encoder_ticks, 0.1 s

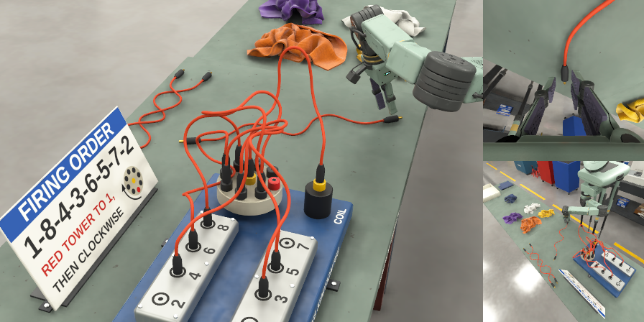R joints -75 106 84 132 54 81 -97, 511 -15 60, -25 -23 -94, 68 -73 0, 28. Torso joints 620. Base. Camera 217 1503 911, 35 -75 -57, -91 -42 0
1194,3256,3005,3550,2663,2966,944,28,620,0,0,2048

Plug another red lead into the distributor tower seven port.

1191,3255,3007,3554,2667,2960,941,28,620,0,0,2048
